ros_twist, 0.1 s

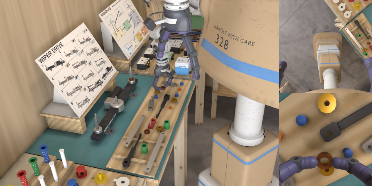R 3 -540 36, 0 -1 -100, 100 7 0, 20, tips 0 -20 129, 0 17 130. L 346 21 526, 0 0 -100, 0 -100 0, 126, tips 0 75 146, 0 -74 147. Base. Camera 802 607 915, -42 -73 -54, -84 54 -7

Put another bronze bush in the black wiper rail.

right_twist: {linear: {x: 0.259, y: -0.022, z: 0.094}, angular: {x: -0.01, y: 0.01, z: -0.04}}
right_gripper: {position: 0.005}
right_thumb: {thumb_x: 0.000, thumb_y: 0.000, thumb_z: 0.000}
right_index: {index_x: 0.000, index_y: 0.000, index_z: 0.000}
left_twist: {linear: {x: 0.003, y: 0.000, z: -0.001}, angular: {x: 0.00, y: 0.00, z: 0.00}}
left_gripper: {position: 0.126}
left_thumb: {thumb_x: 0.000, thumb_y: 0.000, thumb_z: 0.000}
left_index: {index_x: 0.000, index_y: 0.000, index_z: 0.000}
cmd_vel: {linear: {x: 0.000, y: 0.000}, angular: {z: 0.00}}
